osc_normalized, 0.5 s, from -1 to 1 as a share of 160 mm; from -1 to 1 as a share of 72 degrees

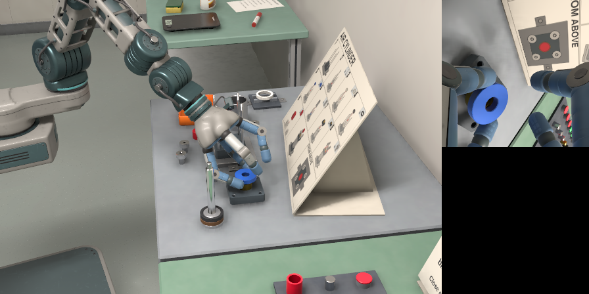R 536 -492 73, 49 -52 -70, -17 -85 50, 59, tips 0 -42 158, 36 0 156, 0 36 156, -44 0 157. Base. Camera 97 -1490 767, 30 81 -51, 93 -37 -4

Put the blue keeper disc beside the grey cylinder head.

[-0.006, -0.002, -0.008, 0.000, 0.000, 0.000, 0.24, 0.000, -0.031, -0.003, -0.002, 0.000, -0.006, 0.000, -0.006, -0.011, -0.041, -0.006, 0.007, 0.000, 0.000, 0.000]
